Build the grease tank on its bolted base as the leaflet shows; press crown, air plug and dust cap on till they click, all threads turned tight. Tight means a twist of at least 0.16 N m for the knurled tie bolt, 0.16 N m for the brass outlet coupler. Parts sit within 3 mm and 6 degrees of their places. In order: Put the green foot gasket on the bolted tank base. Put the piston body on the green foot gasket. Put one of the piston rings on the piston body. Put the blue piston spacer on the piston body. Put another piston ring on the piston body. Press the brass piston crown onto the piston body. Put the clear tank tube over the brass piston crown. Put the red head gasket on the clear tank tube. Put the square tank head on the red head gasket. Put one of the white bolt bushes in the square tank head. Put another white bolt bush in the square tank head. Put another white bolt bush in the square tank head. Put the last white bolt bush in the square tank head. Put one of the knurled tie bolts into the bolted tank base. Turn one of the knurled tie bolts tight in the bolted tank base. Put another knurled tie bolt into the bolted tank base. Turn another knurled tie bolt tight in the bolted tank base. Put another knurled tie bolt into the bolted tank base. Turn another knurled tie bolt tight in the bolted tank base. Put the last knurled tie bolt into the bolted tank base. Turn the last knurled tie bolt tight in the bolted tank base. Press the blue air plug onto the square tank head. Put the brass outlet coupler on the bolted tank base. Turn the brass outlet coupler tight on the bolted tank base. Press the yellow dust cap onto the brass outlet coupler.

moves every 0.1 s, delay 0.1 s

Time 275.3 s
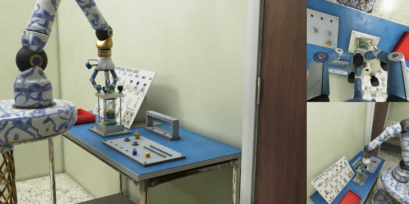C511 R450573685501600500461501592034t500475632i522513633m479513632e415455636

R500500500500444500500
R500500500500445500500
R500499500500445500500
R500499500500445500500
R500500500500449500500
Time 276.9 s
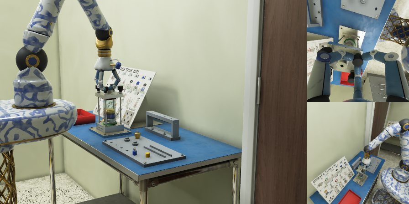C511 R450573685501600499404501472022t500481633i516509634m483510633e420456632

R501500500500522500500t500509493i485491488m514492489
R500500500500537500500t500515488i477487480m522486480
R500500500500550500500t500515489i476487479m522486479
R500499500500555500500m522486480
R500499500500556500500
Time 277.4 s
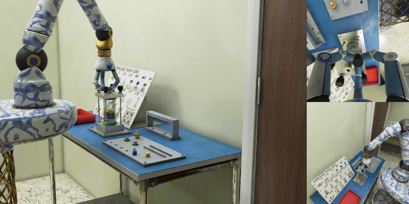C511 R450573685501600500404501527019t500483631i516508632m485510632e418456634

R500499500500556500500
R500499500500555500500i476489479
R500499500500556500500
R500499500500556500500
R500499500500556499500
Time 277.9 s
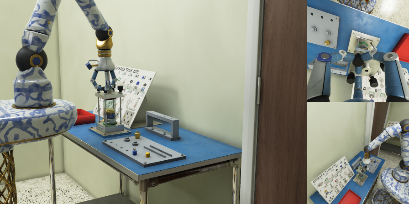C511 R450573685501600500479500598019t500483631i516508632m485510632e415456637

R500499500500556499500
R501499500500556500500
R501499500500556500500m521485480
R500499500500556500500
R500499499500556500500
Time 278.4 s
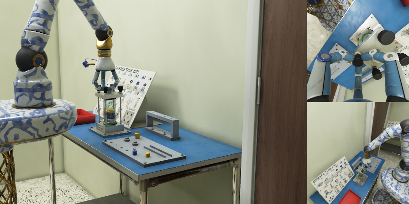C511 R450573685501600500577499564019t500483631i516508632m485510632e412455639

R500499499500556499500
R500499499500556499500
R500499499500556499500i475490480
R500499499500555500500
R500499499500556500500
